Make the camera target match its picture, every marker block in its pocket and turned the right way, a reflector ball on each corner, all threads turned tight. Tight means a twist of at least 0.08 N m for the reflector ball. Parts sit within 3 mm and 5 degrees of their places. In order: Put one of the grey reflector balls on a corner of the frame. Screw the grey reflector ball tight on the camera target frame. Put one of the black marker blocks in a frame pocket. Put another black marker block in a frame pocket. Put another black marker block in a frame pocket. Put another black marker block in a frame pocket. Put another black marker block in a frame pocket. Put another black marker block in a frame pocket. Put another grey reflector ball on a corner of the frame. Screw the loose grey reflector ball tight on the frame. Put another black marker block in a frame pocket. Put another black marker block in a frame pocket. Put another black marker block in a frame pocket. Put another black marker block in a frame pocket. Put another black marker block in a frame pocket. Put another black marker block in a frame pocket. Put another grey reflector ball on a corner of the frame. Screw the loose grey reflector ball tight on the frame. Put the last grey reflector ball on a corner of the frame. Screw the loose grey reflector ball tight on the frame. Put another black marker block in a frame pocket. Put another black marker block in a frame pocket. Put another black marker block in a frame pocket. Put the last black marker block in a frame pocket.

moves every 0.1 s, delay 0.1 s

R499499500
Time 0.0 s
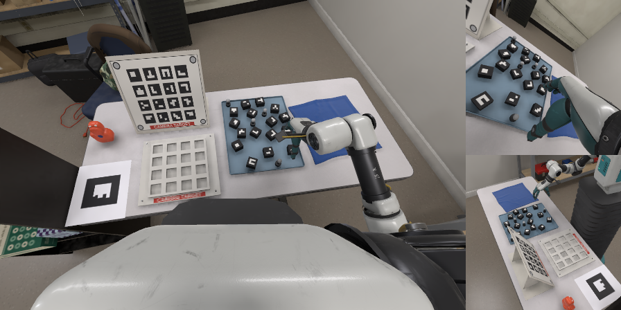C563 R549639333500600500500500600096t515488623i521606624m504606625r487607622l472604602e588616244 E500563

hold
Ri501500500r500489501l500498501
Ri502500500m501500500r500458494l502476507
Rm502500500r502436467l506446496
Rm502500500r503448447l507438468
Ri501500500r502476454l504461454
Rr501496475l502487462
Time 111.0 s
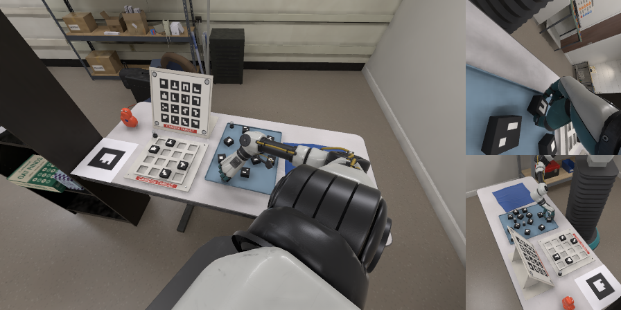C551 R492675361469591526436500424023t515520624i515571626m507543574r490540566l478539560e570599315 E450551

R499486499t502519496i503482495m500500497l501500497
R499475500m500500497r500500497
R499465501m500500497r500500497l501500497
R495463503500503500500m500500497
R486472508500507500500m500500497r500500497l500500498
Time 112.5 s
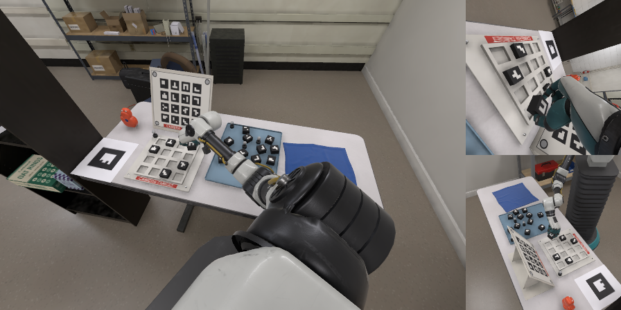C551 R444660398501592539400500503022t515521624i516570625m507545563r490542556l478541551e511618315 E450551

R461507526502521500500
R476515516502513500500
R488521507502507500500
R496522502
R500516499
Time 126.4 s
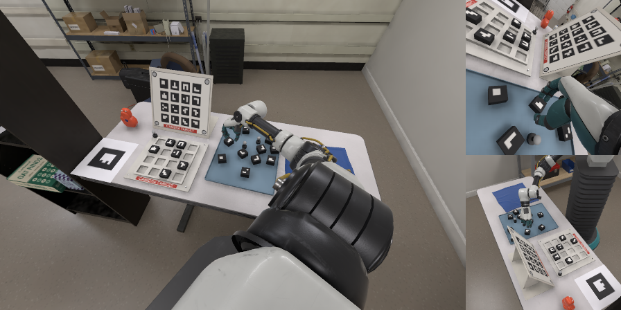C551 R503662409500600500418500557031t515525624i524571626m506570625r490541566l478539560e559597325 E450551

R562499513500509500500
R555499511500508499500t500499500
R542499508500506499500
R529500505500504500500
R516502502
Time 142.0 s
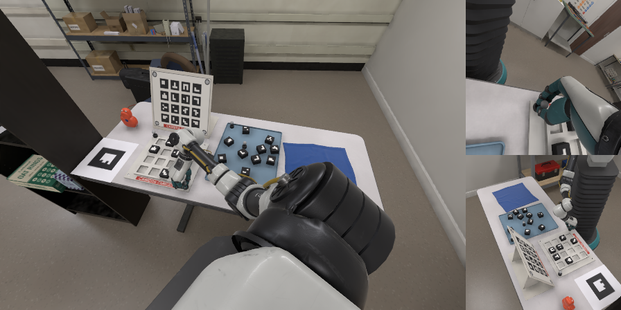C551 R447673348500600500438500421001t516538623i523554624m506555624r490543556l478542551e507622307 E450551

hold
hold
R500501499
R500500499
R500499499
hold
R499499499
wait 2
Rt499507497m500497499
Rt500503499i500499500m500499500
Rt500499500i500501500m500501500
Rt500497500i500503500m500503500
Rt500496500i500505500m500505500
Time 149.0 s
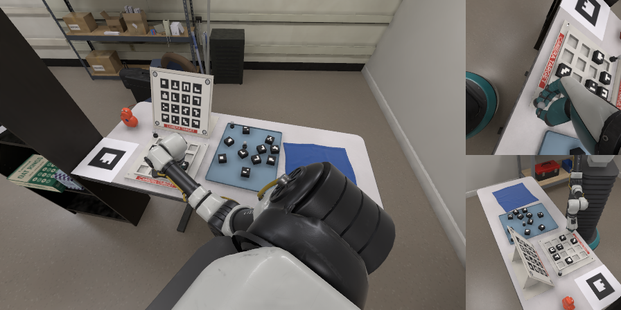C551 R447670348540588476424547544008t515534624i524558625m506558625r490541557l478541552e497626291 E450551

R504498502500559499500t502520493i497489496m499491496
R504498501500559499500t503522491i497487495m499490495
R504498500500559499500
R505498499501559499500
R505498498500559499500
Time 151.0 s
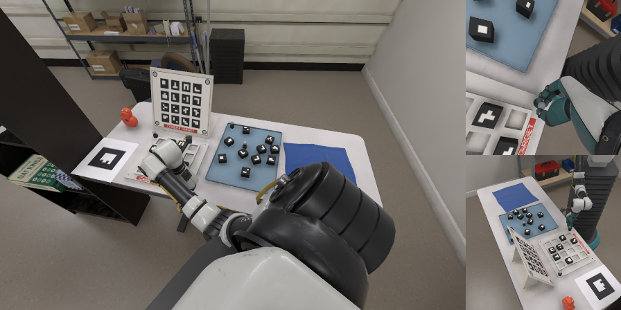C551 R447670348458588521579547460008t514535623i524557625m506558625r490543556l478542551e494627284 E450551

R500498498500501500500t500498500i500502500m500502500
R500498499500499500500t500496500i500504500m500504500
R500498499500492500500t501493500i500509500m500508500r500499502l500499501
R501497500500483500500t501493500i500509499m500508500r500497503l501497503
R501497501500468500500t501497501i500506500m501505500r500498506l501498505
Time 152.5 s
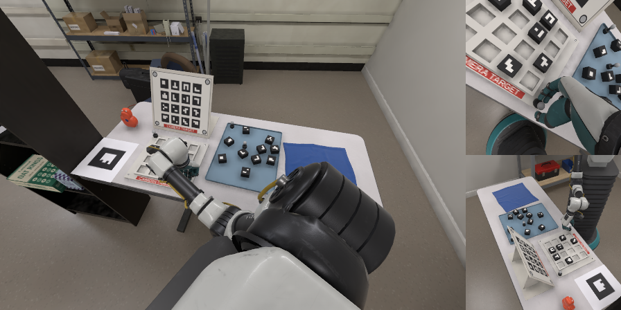C551 R447670348499588453503547588025t515527625i523567625m507567625r490540566l478539559e498627288 E450551

R496498498500441501500
R496498497500441500500
R496498496501441500500
R497498495500441501500
R498499495500441501500
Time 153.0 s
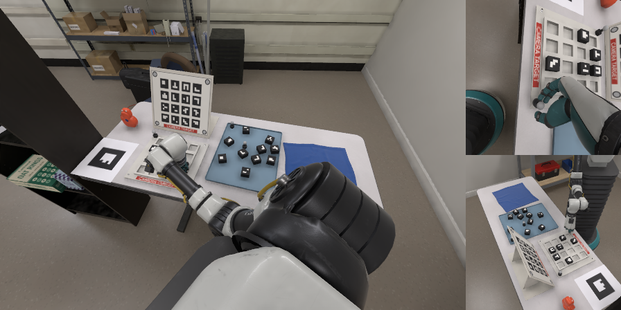C551 R447670348537588470432547556025t515527625i523567625m507567625r490540566l478539559e497626290 E450551

R499499495500441500500
R500499495500441500500
R500498495500440500500
R501498495500441500500
R502498495500441500500
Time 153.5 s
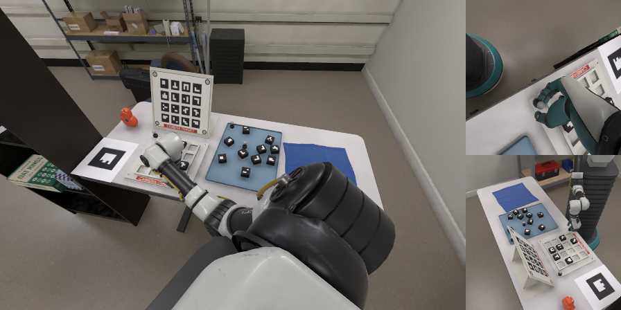C551 R447670348544588516417547470025t515527625i523567625m507567625r490540566l478539559e494625291 E450551

R503498495500441500500
R504498496500440500500
R504499497500441500500
R504499498500442500500
R504498499499442500500
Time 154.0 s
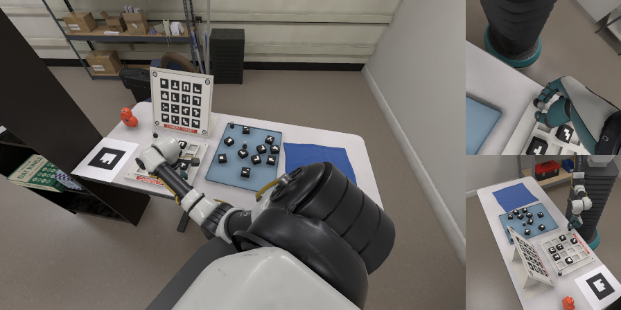C551 R447670347510588546482547414025t515527625i523567625m507567625r490540566l478539559e492625288 E450551

R504498499500444500500
R504498500500447500500
R503499500500459500500
R501499500500472499500
R500499500500486499500
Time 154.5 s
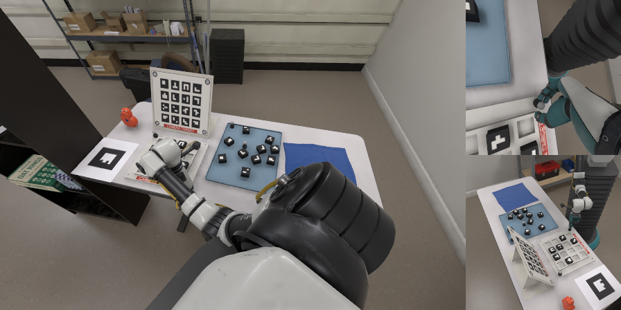C551 R447670347471588537555547431025t515527625i523567625m507567625r490540566l478539559e493626285 E450551

hold
R500498499
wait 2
R500499499t500506500i500495500m500495500
hold
R500499499t500506500i500495500m500495500
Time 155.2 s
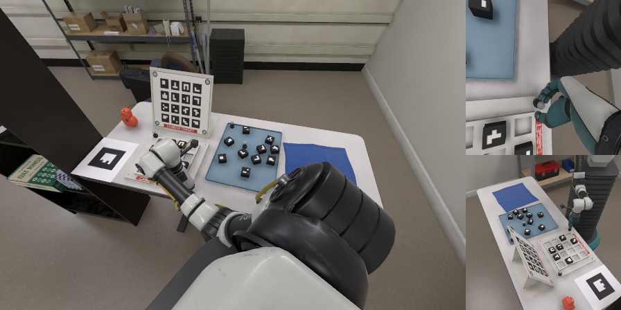C551 R447670347469588535558547433023t515528625i523566625m507567625r490540566l478539559e492626285 E450551

Rt500506500i500495500m500495500
Rt500506500i500495500m500495500
R500499499500501500500t500501499i500499499m500495500
R500499499500508500500t501507498i499496499m500498499l501500500
R499499499500517500500t502517494i499492497m499494497r500500498l501500498
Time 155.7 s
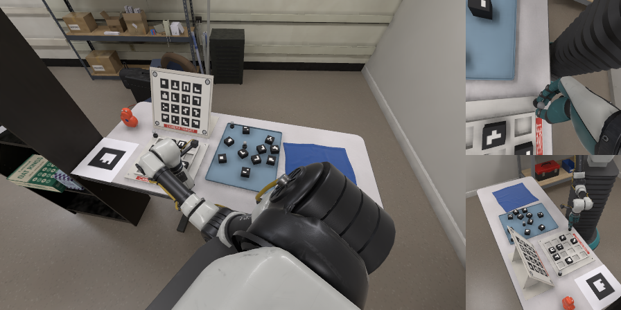C551 R447670347470589535557546432012t515533625i524560626m507560626r490540566l478539559e492626285 E450551

R497499498501531500500t503521492i499491497m499493496r500500497
R496499498501544500500l501500497
R496498498500554500500t503520493i498491497m500492496r500500497
R496498498500557500500i498490497r500500497l501500498
R496498499500558500500t504521492i497489496m500491496l500500498
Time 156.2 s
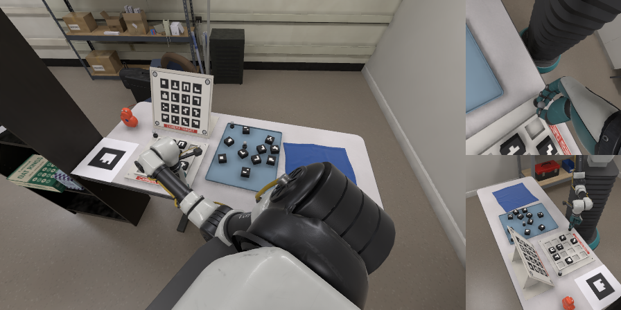C551 R447670348495588547511547412009t514536624i524559625m506559625r490540563l479539556e491625287 E450551

R496498500500559501500r500500497l500500498
R496498501501559501500t504522492l500500498
R497498502501560500500t504523491m499490496r500501497l500501498
R497498502501560500500i498488496l500501498
R498498503500559500500t504523491r500501498
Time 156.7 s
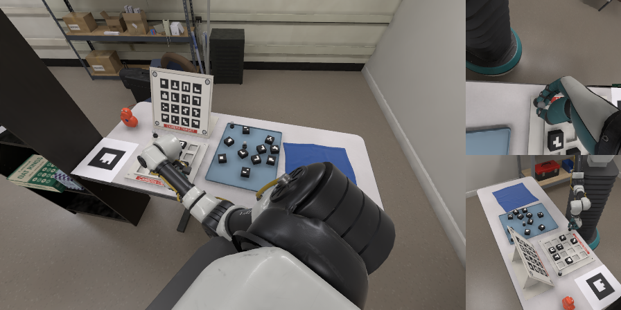C551 R447670348537588529432547444009t514536624i524560625m506559625r490540559l479539553e493625290 E450551

R499498503501559501500t504524490i498487495m500490495l500501499
R499498503501559500500t505526490i497487495m500489495r499501499l500501499
R500498503501559500500
R501498503500559500500t505526489r499501499l500501499
R502498503501559500500r500501499
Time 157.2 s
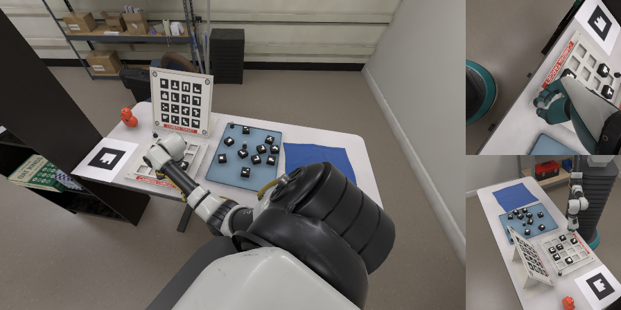C551 R447670348545588484417547529008t515536625i525559625m507559625r490542557l478541551e496626291 E450551

R502498502501559500500
R503498502501559500500
R503498501500559500500
R504498500500559499500
R504498500500559499500
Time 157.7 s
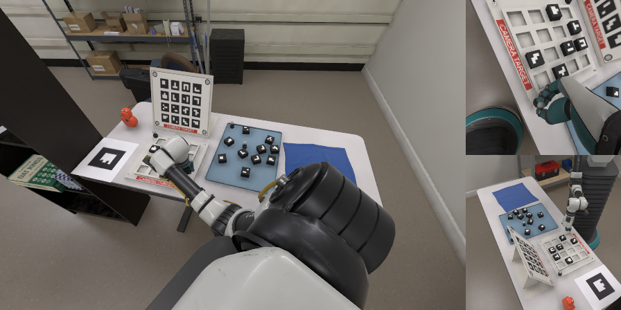C551 R447670348509588454481547586008t515536624i524559625m507559625r490542556l478542551e498628288 E450551

R504498499500559499500
R504498498500559499500
R503498497500559499500
R503498497500560499500
R502498496500559499500
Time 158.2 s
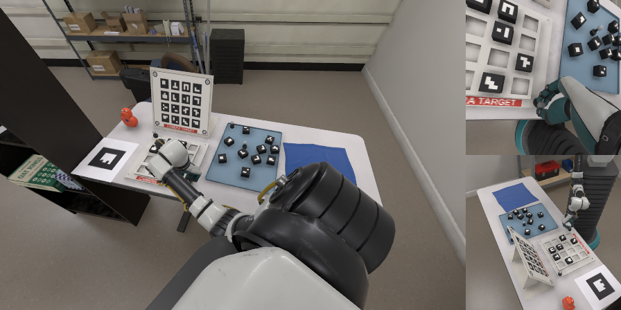C551 R447670348466588467563547561008t514536624i524559625m507559625r490542556l478542551e497628285 E450551

R502498496500559500500
R501498496500557500500
R500498496499553500500
R500498497499541499500
R500498497499527499500t506526489i497486494r500501500
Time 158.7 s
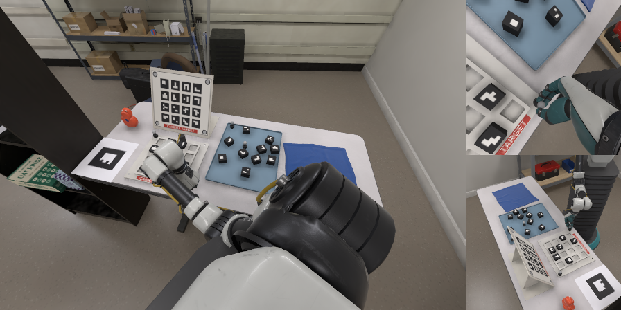C551 R447670348454588510586548481008t514536624i524559625m507559625r490542556l478542551e494627284 E450551

R501498498500513500500
R501498499500505500500
hold
hold
R501498499500500500500t504520492i497489496m499492496
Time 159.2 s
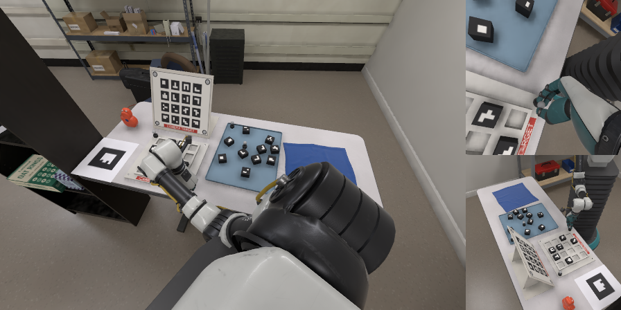C551 R447670348458588521579547460008t515536624i525559625m507559625r490543556l478542551e494627284 E450551

R501498499500501500500t501507498i499496499m500497499
Rt500499500i500501500m500501500
Rt500497500i500503500m500503500
R501498500500492499500t501496500i500505500m500505500
R501497500500482500500t501492500i500509500m500509500r500498503l500498504
R501497501500467500500i499506500r500499503l500499503
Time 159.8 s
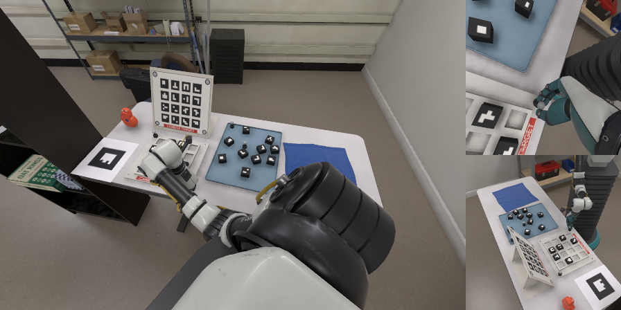C551 R447670348457588519581547465016t515532625i525563625m506563625r490543556l478542551e494627284 E450551

R501498502500455500500t500496500i499502500m500503500r500498506l501498506
R500499503500447500500m500499500
R499499503500443500500l500500503
R498498502500441500500r500500502l500500502
R498498502500441500500r500500502l500500502
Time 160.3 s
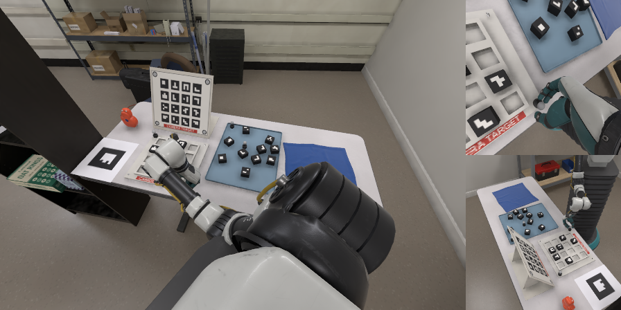C551 R447670348455588485584547527026t515526625i524567625m506567625r490541562l479539557e496628285 E450551

R497498502501440500500r500500502
R496499501501441500500r500500502
R496499500500441500500l501500501
R496498500500441500500r500499501
R496498499500441501500
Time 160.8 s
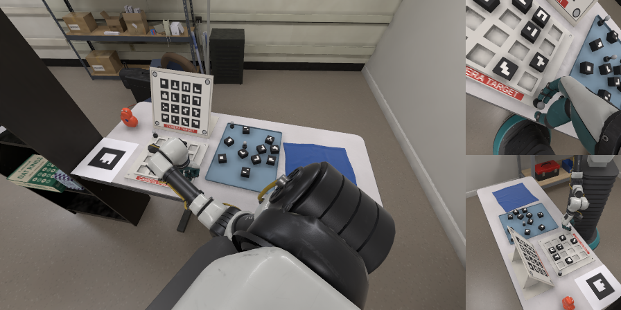C551 R447670348489588454521547586025t515526625i524566625m506567625r490541565l478539559e498628287 E450551

R496498498500441501500
R496499497500441500500
R496498496501441500500
R497498495500441500500
R498498495500441501500
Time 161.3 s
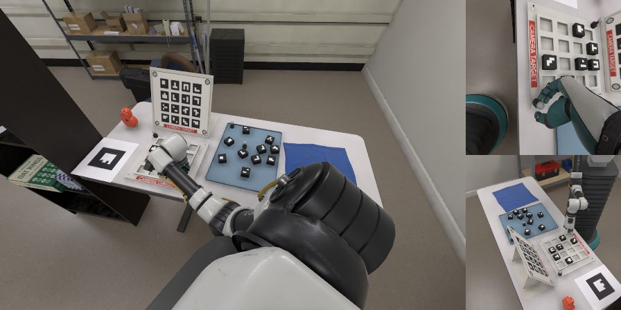C551 R447670348534588467437547562025t515526625i524566625m506567625r490540566l479539560e497626290 E450551

R499499495500441501500
R500498495500441500500
R500498495500441500500
R501498495500441500500
R502499495500441500500
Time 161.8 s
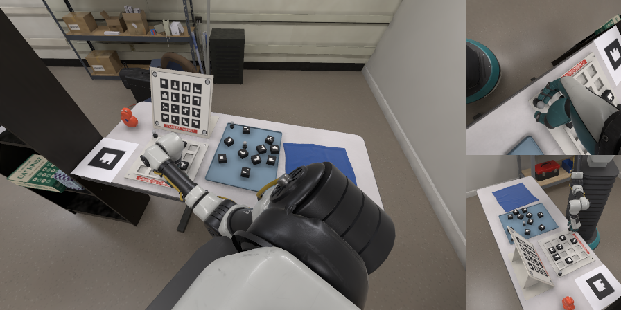C551 R447670348544588516417547471025t515526625i524566625m506567625r490540566l479539560e493625290 E450551

R503498495500441500500
R503498496500441500500
R504499497500441500500
R505499498500441500500
R505499499499441500500
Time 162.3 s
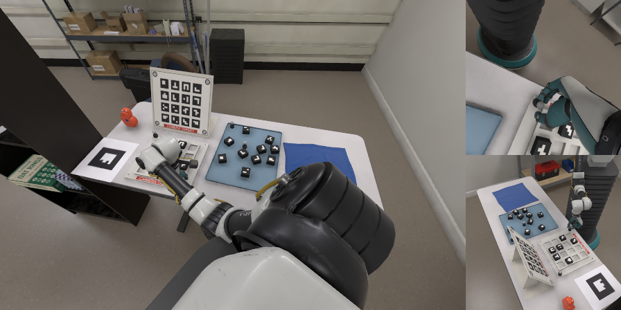C551 R447670347514588545473547416025t515526625i524566625m506567625r490540566l479539560e492625288 E450551

R504498499500443500500
R503498500500447500500
R502498500500460499500
R501499500500473499500
R500499499500487500500
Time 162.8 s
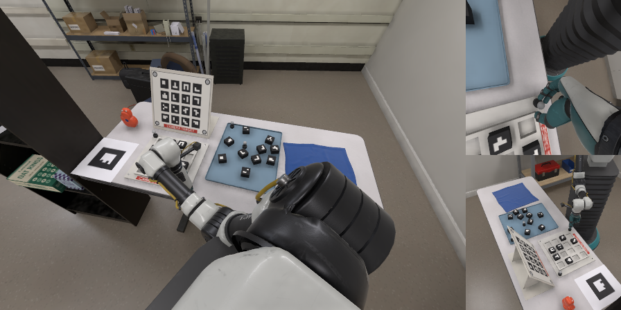C551 R447670347473588539549547427025t515526625i524566625m506567625r490540566l479539560e492626286 E450551

R500499499500495500500
hold
hold
hold
Rt500506500i500495500m500495500
R500499499
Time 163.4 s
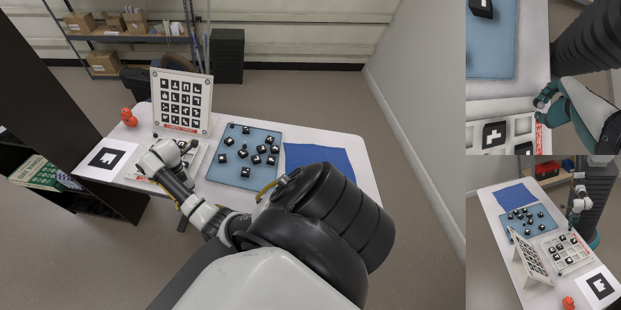C551 R447670347469588535558547433025t515527625i524566625m506567625r490540566l479539560e492626285 E450551

Rt500506500i500495500m500495500
Rt500506500i500495500m500495500
Rt500505500i500494500m500495500
R500499499500501500500i500499500m500498500
R499499499500508500500t501510497i499495498m500496498r500500499l500500499
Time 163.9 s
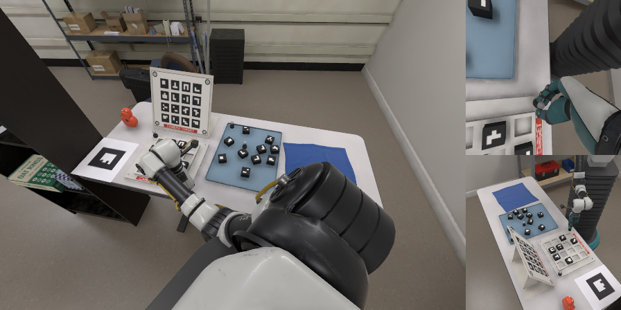C551 R447670347469588535558547433012t515533625i525560626m506560626r490540566l479539560e492626285 E450551

R499499499500517500500t502519492i498491496m499492495r500500497l500500497
R498499498501531500500t503526488i497487495m499489494
R497498498501544500500t504525489r500500497
R496498498500554500500i497487495m500489495r500500497l501500498
R496498498500557500500l501501498
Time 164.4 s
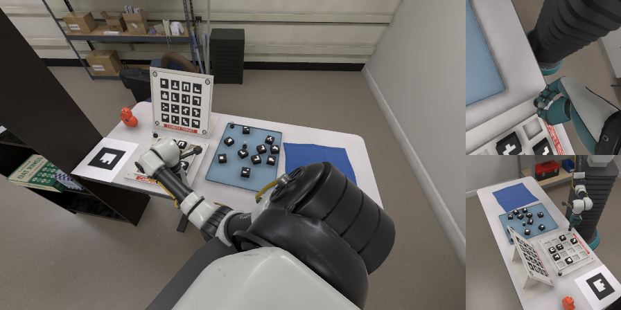C551 R447670347490588546520547414008t514536624i524559625m506559624r490540562l479539557e492626286 E450551

R495498499500559500500r500500497l501501498
R496498500500559501500r500500497l500500498
R496498501501559501500
R497498502501559500500r500501498l500500498
R497498502500559500500
